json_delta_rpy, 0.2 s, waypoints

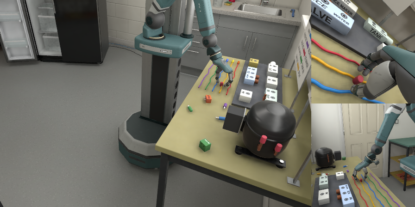R 188 470 23, 0 0 -100, 29 96 0, 33, tips 15 23 124, 24 71 125, 6 71 125. Base. Camera 1388 559 643, -77 -30 -57, -40 92 5

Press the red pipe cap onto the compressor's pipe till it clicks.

{"arm": {"position": {"x": -0.1, "y": 0.0, "z": -0.8}, "thumb": {"thumb_x": 0.1, "thumb_y": -0.4, "thumb_z": 0.0}, "index": {"index_x": 0.0, "index_y": 0.1, "index_z": 0.0}, "middle": {"middle_x": 0.0, "middle_y": 0.1, "middle_z": 0.1}}}
